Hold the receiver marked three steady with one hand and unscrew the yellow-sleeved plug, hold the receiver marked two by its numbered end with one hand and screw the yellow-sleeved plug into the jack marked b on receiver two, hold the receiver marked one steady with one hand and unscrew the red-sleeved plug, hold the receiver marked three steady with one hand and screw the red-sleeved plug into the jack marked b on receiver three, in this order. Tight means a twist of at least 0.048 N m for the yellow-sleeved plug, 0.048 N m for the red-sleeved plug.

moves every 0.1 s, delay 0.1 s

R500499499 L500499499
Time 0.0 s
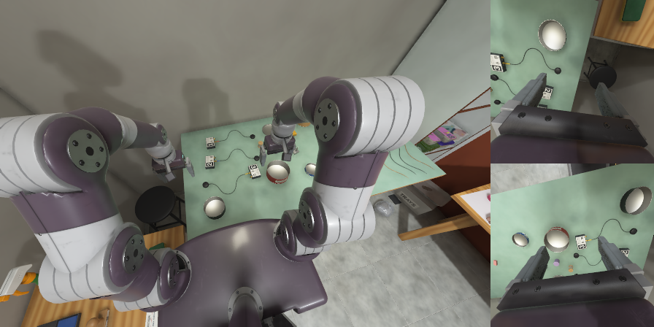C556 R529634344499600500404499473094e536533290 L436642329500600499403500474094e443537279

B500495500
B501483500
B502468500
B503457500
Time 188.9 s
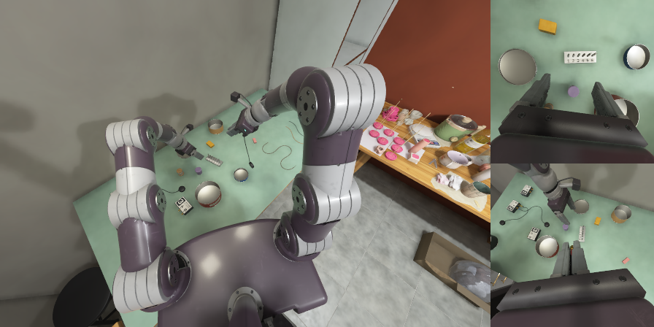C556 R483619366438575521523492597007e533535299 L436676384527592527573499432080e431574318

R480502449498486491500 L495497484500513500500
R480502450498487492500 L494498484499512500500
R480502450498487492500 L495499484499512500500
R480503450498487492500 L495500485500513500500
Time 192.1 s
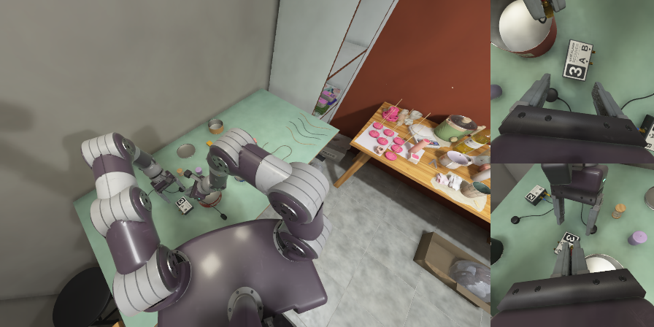C556 R433678329429569510514500599007e495574308 L414696332530591473433501426080e413584315

hold
hold
hold
R501499499 L501499499
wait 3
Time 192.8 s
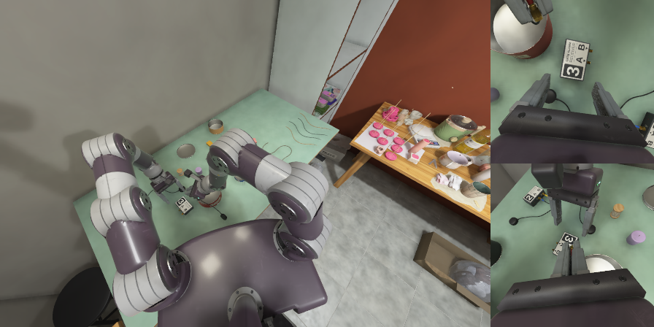C556 R433678329429569510515500599007e494574308 L414697332529592473431500427080e413584315

hold
R502499500 L502499500
R503499500
L502499500
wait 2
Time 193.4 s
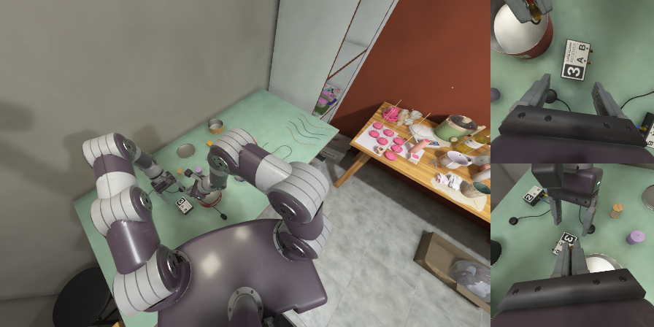C556 R433678330429569510515500599007e495574308 L414697332529592472431500427080e413584315

hold
L503505498
L504511496500500500492
L505514495
L505515495
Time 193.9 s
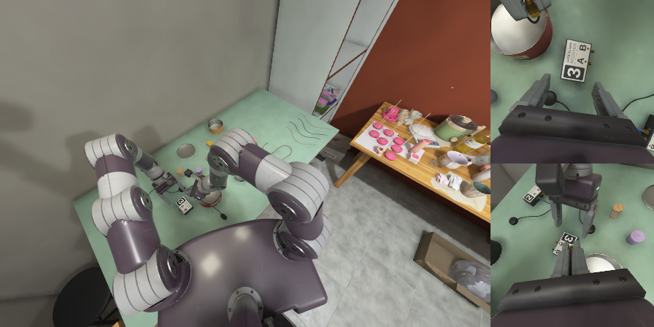C556 R433678330429569511515500599007e495574308 L415699331530591472431500427072e413586316

L505515496
L505513496
L503509497
L502505498500500500460
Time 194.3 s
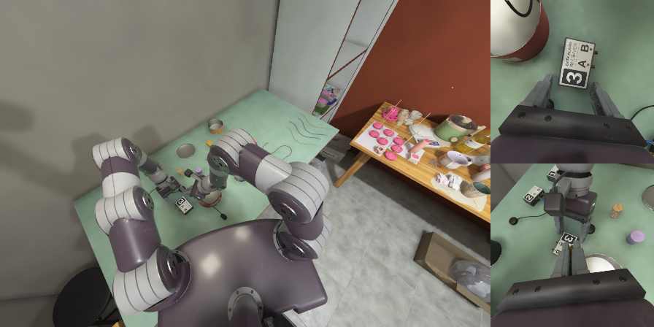C556 R433678330429569511515500599007e495574308 L417706329530591472431500427072e413591317

L502502498500500500460
L502500499500500500460
L501500499500500500490
L501498499500499501490
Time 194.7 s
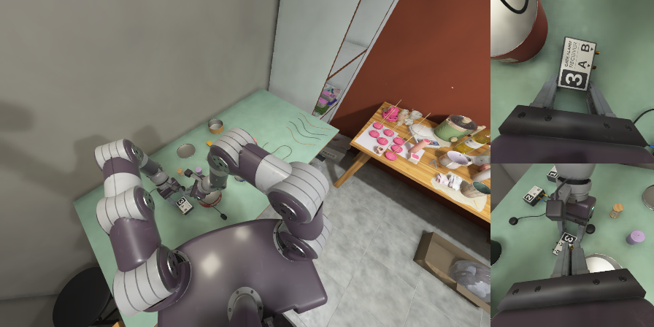C556 R433678330429569511515500599007e495574308 L417708329530591472431500427054e413592318

L499489497498490503490
L497480494494480504500
R501500499 L497477491491472504500
R500501499 L497478490489467504500
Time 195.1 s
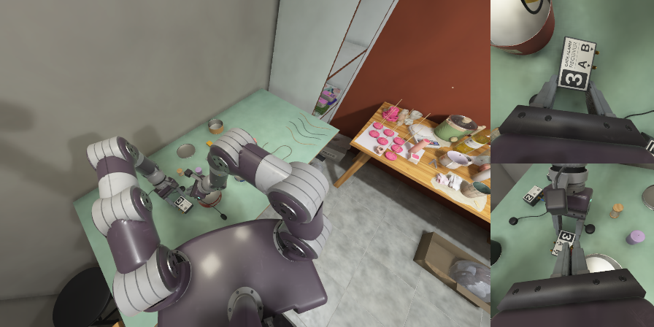C556 R433678330429569510515500599007e495574308 L416702327531591473449492415054e412588316

R500502499 L498482489488465503500
R500503499 L499485488488465502500
R499503500 L501488489488466500500
R499503500 L503491489488466499500
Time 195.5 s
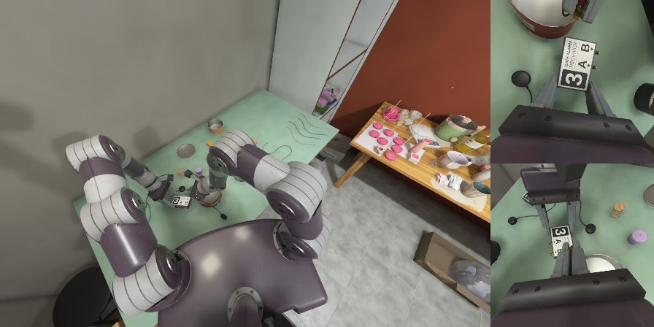C556 R432680330429569510515500599007e494575309 L415695323541588476500474403054e408582311

R499503499 L504493489488466497500
R500503499 L505495489488466495500
R500502499 L506498490490466494500
R499502500 L508500491491465492500
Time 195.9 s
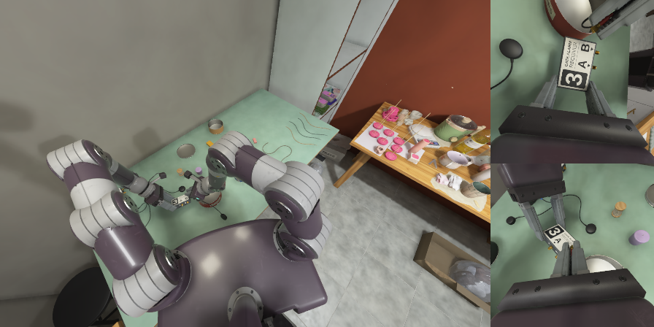C556 R431681330429569510515500599007e493577309 L416693319555582486546456423054e402581306

R499503499 L509502492492465491500
R499503499 L509505493493466490500
R500503499 L510509494494466489500
R500503500 L510511495496467489500
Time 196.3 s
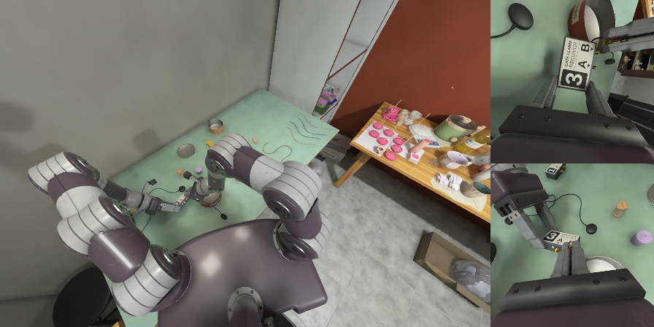C556 R430683330429569510515500599007e492578309 L420695316568573510570440462054e393584299

R499503500 L508510497498475492500
R499502499 L506507498499485495500
R500501499 L503503498500493498500
R501501500 L502500499500498500500
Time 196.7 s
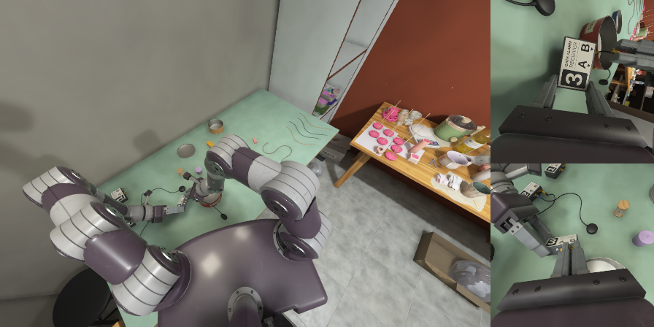C556 R430685330429569511515500599007e492580310 L423699315569566530571431489054e387591294

hold
hold
hold
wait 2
R502502499501501501500
